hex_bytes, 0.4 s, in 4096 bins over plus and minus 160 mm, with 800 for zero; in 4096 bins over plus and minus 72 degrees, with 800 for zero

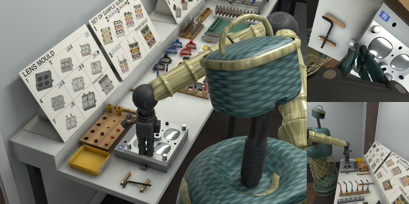R -30 1042 1140, 0 100 0, 16 0 99, 6. Base. Camera 1115, 0 59 81, 100 1 0

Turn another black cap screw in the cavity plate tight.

800800800804801CDDFFF800800800
